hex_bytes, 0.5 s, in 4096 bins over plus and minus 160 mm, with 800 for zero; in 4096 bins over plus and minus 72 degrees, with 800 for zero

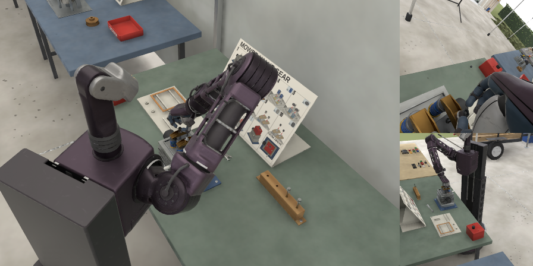R -56 891 919, 0 100 1, -82 0 58, 9, tips 14 25 90, 14 55 92, 5 37 62, -9 34 55, -18 33 50. Base. Camera 1080, 1 70 71, 100 -1 0

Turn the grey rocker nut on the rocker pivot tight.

8188127FD8097FF1DEE5E800800800800800800800800800800800800800800800800800800
